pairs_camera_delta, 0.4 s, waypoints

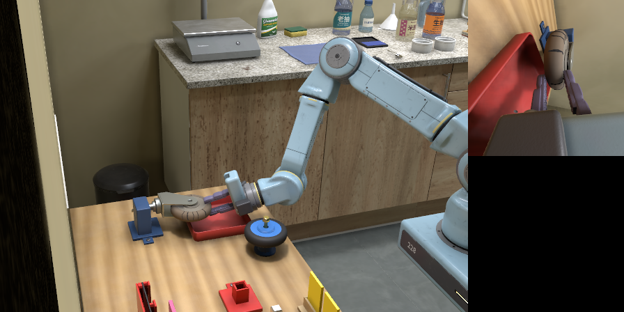R -52 132 1394, -95 32 2, -29 -83 -48, 25. Base. Camera 795, 2 -89 -45

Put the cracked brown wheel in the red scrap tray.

position x=+45 y=-3 z=+7 rotation rx=+0.1 ry=+0.1 rz=-0.3 grip=-25 | base forward=+0 left=+0 turn_left=+0.0
